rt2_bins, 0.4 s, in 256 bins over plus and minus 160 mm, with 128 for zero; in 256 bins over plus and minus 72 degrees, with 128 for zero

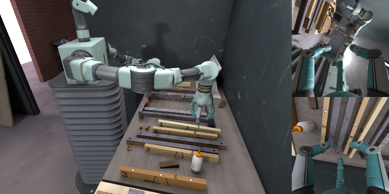R 629 -297 188, 0 0 -100, 47 88 0, 55, tips 0 -36 146, 31 18 147, -31 18 146. L 428 102 272, -1 -100 0, 86 -1 50, 56, tips 0 36 147, 31 -18 147, -31 -18 147. Base. Camera 391 -948 663, -3 88 -48, 100 2 -3

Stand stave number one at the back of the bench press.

0 129 131 128 128 128 128 155 128 128 128 128 128 128 128 128 128 129 131 127 128 128 128 154 128 128 128 128 128 128 128 128 128 128 128 128
